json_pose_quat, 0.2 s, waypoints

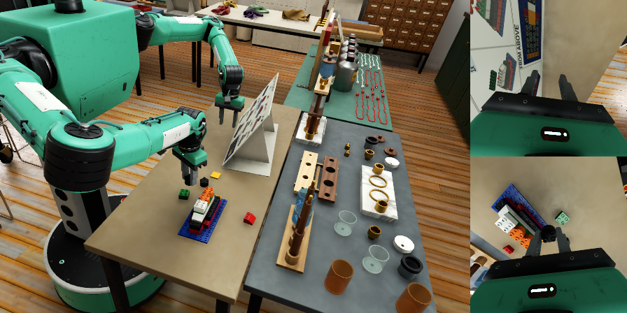R 452 -40 836, 0 -1 -100, -92 39 0, 30. L 415 347 833, -1 -2 -100, -100 -9 1, 45. Base. Camera 824 -684 1475, -27 76 -59, 92 38 8
{"right": {"position": [0.452, -0.040, 0.836], "rotation": [0.002, 0.554, -0.832, 0.002], "gripper": 0.030}, "left": {"position": [0.415, 0.347, 0.833], "rotation": [0.012, 0.737, -0.676, 0.004], "gripper": 0.045}, "base": [0.000, 0.000, 0.000]}

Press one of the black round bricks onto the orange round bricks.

{"right": {"position": [0.474, -0.041, 0.846], "rotation": [0.003, 0.622, -0.783, 0.002], "gripper": 0.000}, "left": {"rotation": [0.010, 0.737, -0.676, 0.002]}, "base": [0.000, -0.001, 0.000]}
